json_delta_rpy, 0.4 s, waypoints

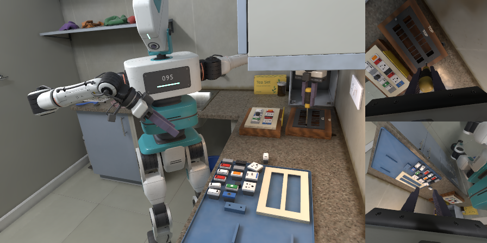R 421 -60 284, 0 67 -74, -100 0 0, 46. L 213 672 174, 0 0 -100, 92 38 0, 29. Base. Camera 1238 -209 666, -90 21 -39, 27 96 -11

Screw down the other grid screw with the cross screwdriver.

{"right": {"position": {"x": 0.0, "y": 0.5, "z": 0.0}, "rotation": {"roll": -0.1, "pitch": -0.2, "yaw": 0.0}}, "left": {"position": {"x": -0.1, "y": 0.2, "z": -2.0}, "rotation": {"roll": 0.0, "pitch": 0.0, "yaw": -4.0}, "grip": 0.00}}
